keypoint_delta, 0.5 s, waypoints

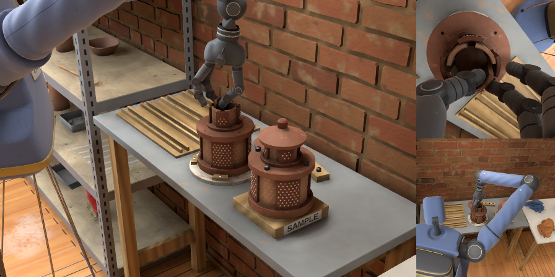R 11 626 1474, -15 99 -1, -96 -14 24, 13, tips 0 -12 176, 15 38 178, -15 9 176. Base. Camera 826, -1 45 89, 100 3 0

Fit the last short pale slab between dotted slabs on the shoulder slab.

R500506500498499502508501504t500502499i500499500m500497499 B500500499
